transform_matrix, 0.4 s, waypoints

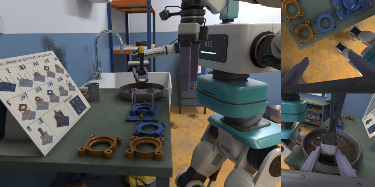R 277 -444 71, 14 89 -43, 99 -16 -1, 50. L 319 163 187, 1 0 -100, -65 -76 -1, 128. Base. Camera 648 726 331, -28 -92 -27, -95 30 -2
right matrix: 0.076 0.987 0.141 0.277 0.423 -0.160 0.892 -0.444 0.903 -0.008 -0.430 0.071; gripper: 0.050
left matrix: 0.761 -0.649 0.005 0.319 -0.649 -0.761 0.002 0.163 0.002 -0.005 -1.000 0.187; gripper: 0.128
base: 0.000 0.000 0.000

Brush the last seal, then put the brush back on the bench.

right matrix: 0.068 0.989 0.133 0.335 0.421 -0.150 0.895 -0.452 0.904 -0.004 -0.426 0.071; gripper: 0.040
left matrix: 0.761 -0.649 0.005 0.320 -0.649 -0.761 0.003 0.163 0.002 -0.005 -1.000 0.187
